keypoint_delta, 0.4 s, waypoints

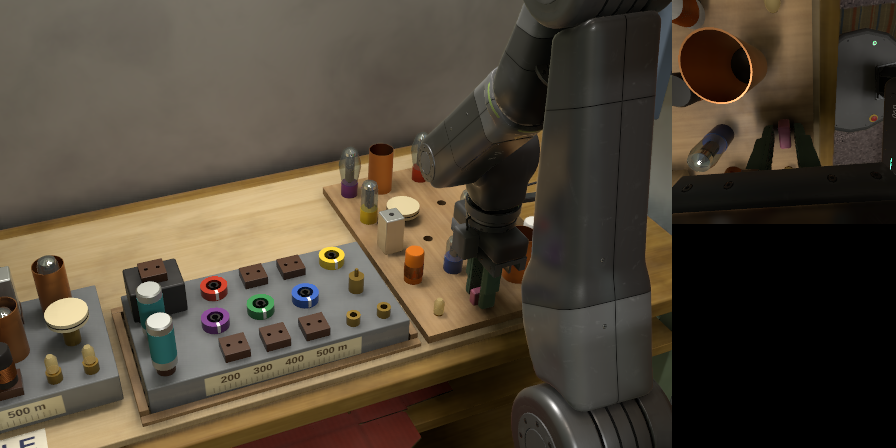R 203 734 854, 0 100 0, 38 0 -93, 23. Base. Camera 1575, 1 59 81, 100 -1 0

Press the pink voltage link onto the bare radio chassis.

R500493500510499480492499522
